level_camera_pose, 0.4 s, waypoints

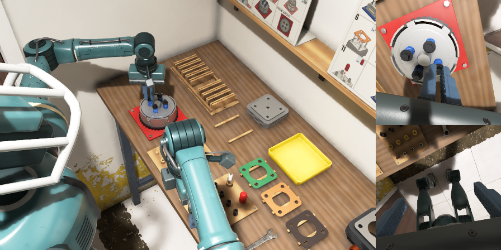R -9 759 454, 0 100 0, 32 0 -95, 110. L -133 948 963, -1 100 0, -100 -1 4, 9. Base. Camera 1047, 0 75 66, 100 0 0
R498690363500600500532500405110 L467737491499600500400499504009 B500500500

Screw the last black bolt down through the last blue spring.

R498690364 L467737491500600500446500584000
